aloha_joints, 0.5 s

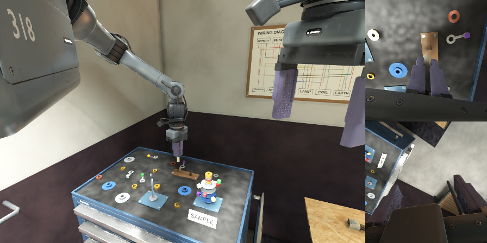R joints 147 6 -138 122 -30 31 -162, 387 -64 455, 0 0 -100, 0 -100 0, 94. L joints 47 74 -83 88 -54 -10 42, 359 513 117, 0 0 -100, 85 53 1, 11. Torso joints 769. Base. Camera 149 -244 542, 28 90 -33, 95 -31 -3
[0.819, 1.290, -1.453, 1.536, -0.948, -0.176, 0.736, 0.11, 2.565, 0.099, -2.417, 2.128, -0.518, 0.549, -2.825, 1.00, 0.769, 0.000, 0.000, 0.000]

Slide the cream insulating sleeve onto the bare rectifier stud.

[0.765, 1.466, -1.443, 1.986, -0.964, -0.329, 0.968, 0.00, 2.566, 0.098, -2.416, 2.128, -0.518, 0.549, -2.824, 1.00, 0.769, 0.000, 0.000, 0.000]
